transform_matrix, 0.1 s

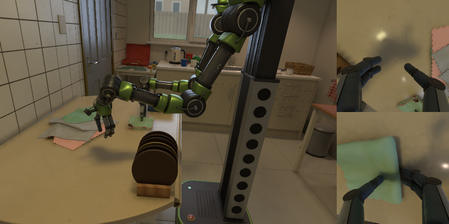R 520 -135 798, -1 17 -99, 8 -98 -17, 39, tips 0 -29 145, 12 27 147, -12 27 147. L 618 299 903, 0 0 -100, 77 -64 0, 50, tips 0 34 145, 12 -33 147, -12 -33 147. Base. Camera 305 1119 1342, 3 -93 -36, -100 -6 6
right matrix: 0.997 0.080 -0.011 0.520 0.081 -0.982 0.171 -0.135 0.002 -0.171 -0.985 0.798; gripper: 0.039; thumb: 0.000 -0.029 0.145; index: 0.012 0.027 0.147; middle: -0.012 0.027 0.147
left matrix: 0.642 0.766 0.003 0.618 0.766 -0.642 -0.001 0.299 0.001 0.003 -1.000 0.903; gripper: 0.050; thumb: 0.000 0.034 0.145; index: 0.012 -0.033 0.147; middle: -0.012 -0.033 0.147
base: 0.000 0.000 0.000

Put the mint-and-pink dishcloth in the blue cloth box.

right matrix: 0.997 0.080 -0.015 0.519 0.081 -0.980 0.183 -0.133 0.000 -0.184 -0.983 0.797; gripper: 0.037; thumb: 0.000 -0.027 0.145; index: 0.012 0.025 0.147; middle: -0.012 0.025 0.147
left matrix: 0.642 0.766 0.003 0.618 0.766 -0.642 -0.002 0.299 0.000 0.003 -1.000 0.903; thumb: 0.000 0.033 0.146; middle: -0.012 -0.034 0.147
